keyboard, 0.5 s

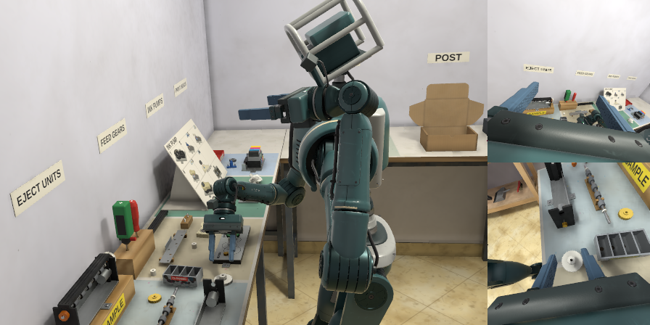R -106 704 1239, -9 75 -66, -99 0 14, 46. L 20 218 987, -85 12 51, 51 -3 86, 110. Base. Camera 780, -2 32 95, 100 6 0

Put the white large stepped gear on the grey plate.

R> a1 f42 s7 x14
